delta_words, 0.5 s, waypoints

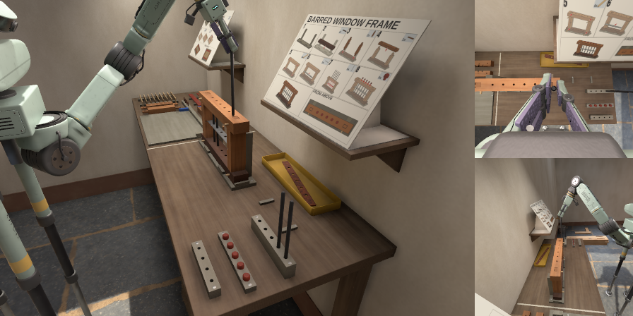R -18 112 937, 47 87 18, 36 0 -93, 9. Base. Camera 622, 0 48 88, 100 0 0

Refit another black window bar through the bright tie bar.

R left 48 down 7 away 168 ccw 7 close 9
